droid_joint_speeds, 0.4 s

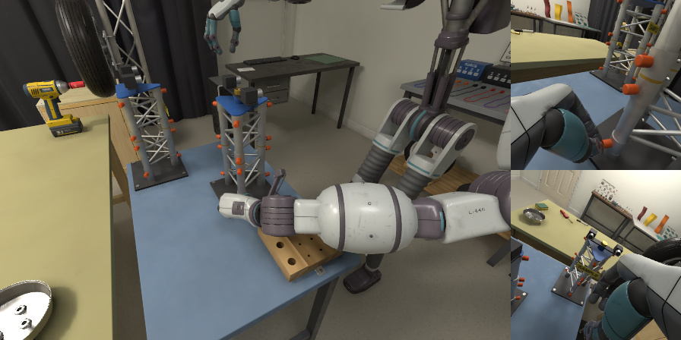R joints 54 82 -39 129 61 -70 47, 561 -380 1134, 0 0 -100, 100 0 0, 28, tips 21 34 153, 34 83 154, 9 82 155. L joints 37 27 -42 79 83 -45 -2, 653 9 751, -29 -64 -71, -91 42 0, 0, tips 21 -52 154, 24 -68 156, 8 -55 83. Torso joints 546. Base. Camera 797 528 1283, -29 -75 -60, -93 36 -1

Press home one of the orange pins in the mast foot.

[0.00, 0.00, 0.00, 0.00, 0.00, 0.00, 0.00, 0.77, 0.000, 0.000, 0.000, 0.000, 0.000, 0.000, 0.000, 0.000, 0.000, 0.00, 0.01, 0.01, -0.02, 0.03, -0.01, -0.03, 1.00, 0.001, 0.000, 0.001, -0.001, -0.003, 0.002, 0.000, 0.000, 0.003, 0.000, 0.000, 0.000, 0.000]
